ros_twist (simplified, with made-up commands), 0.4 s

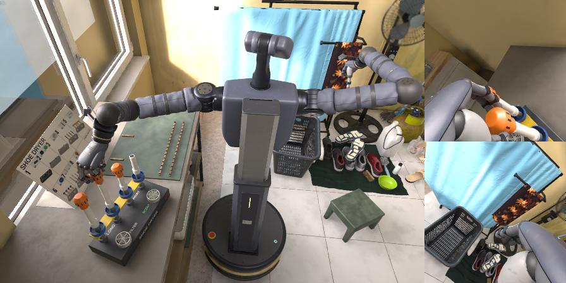R 411 -460 299, 0 0 -100, 100 0 0, 96, tips 15 -12 123, 21 106 124, 4 106 125, -13 107 122, -28 104 102. L -367 546 364, 0 0 -100, 85 -52 0, 34, tips 16 -23 124, 24 -72 125, 6 -72 125, -10 -43 56, -22 -42 51. Base. Camera -941 73 1113, 71 9 -70, 11 -99 -1

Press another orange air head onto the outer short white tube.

right_twist: {linear: {x: 0.000, y: 0.000, z: 0.000}, angular: {x: 0.00, y: 0.00, z: 0.00}}
right_gripper: {position: 0.096}
right_thumb: {thumb_x: 0.000, thumb_y: 0.000, thumb_z: 0.000}
right_index: {index_x: 0.000, index_y: 0.000, index_z: 0.000}
right_middle: {middle_x: 0.000, middle_y: 0.000, middle_z: 0.000}
right_ring: {ring_x: 0.000, ring_y: 0.000, ring_z: 0.000}
right_little: {little_x: 0.000, little_y: 0.000, little_z: 0.000}
left_twist: {linear: {x: 0.001, y: 0.000, z: -0.023}, angular: {x: 0.00, y: 0.00, z: 0.00}}
left_gripper: {position: 0.019}
left_thumb: {thumb_x: 0.000, thumb_y: 0.000, thumb_z: 0.000}
left_index: {index_x: 0.000, index_y: 0.000, index_z: 0.000}
left_middle: {middle_x: 0.000, middle_y: 0.000, middle_z: 0.000}
left_ring: {ring_x: 0.000, ring_y: 0.000, ring_z: 0.000}
left_little: {little_x: 0.000, little_y: 0.000, little_z: 0.000}
cmd_vel: {linear: {x: 0.000, y: 0.000}, angular: {z: 0.000}}
